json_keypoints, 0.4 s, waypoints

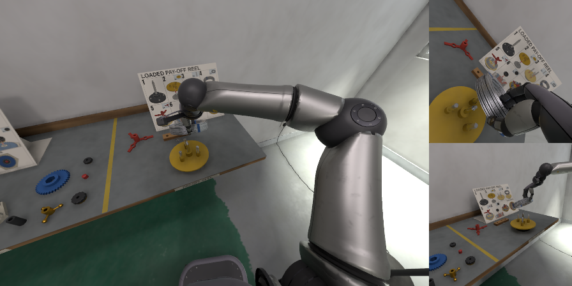R 518 36 210, -3 0 -100, 97 24 -3, 16, tips 13 29 104, 17 60 105, 3 55 107, -11 59 103. Base. Head -7 47. Camera 132 -10 549, 68 -8 -73, -12 -99 0
{"arm": {"points": [521.1, 35.7, 330.2, 500.7, 31.3, 210.7, 535.3, 39.8, 209.8], "thumb": [12.7, 29.2, 104.1], "index": [17.2, 59.7, 105.2], "middle": [3.4, 55.2, 106.7], "ring": [-10.8, 59.5, 103.1]}, "base": [0.0, 0.0, 0.000], "head": [-0.120, 0.820]}

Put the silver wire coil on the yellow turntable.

{"arm": {"points": [500.0, 52.3, 332.9, 489.9, 49.1, 212.9, 509.8, 54.5, 212.9], "thumb": [13.2, 59.9, 88.9], "index": [16.5, 38.9, 97.6], "middle": [3.7, 41.4, 100.1], "ring": [-9.8, 50.0, 100.3]}, "base": [0.1, 0.1, 0.000]}
